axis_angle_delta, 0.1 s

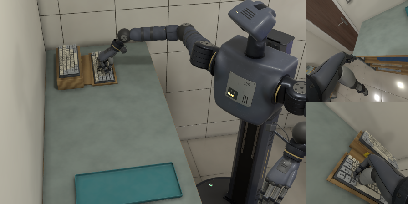R 157 -769 38, 1 0 -100, 80 -60 1, 0, tips 13 38 124, 17 48 124, 6 43 72, -9 40 64, -21 39 58. L 459 354 223, 0 0 -100, -100 0 0, 96, tips 15 12 123, 21 -106 124, 4 -106 125, -13 -107 122, -28 -104 102. Base. Camera 1396 694 1284, -59 -54 -61, -68 74 1

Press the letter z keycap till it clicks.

right position: -0.1 -0.1 -1.3; rotation: 0.75 0.66 0.06 0.6; thumb: 0.2 0.4 -0.1; index: 0.0 -0.2 -0.1; middle: 0.0 0.0 0.0; ring: 0.0 0.0 0.0; little: -0.1 0.0 -0.1
left position: 0.1 -0.3 0.1; rotation: 0.95 0.32 0.03 0.2
base: 0.0 0.0 0.0
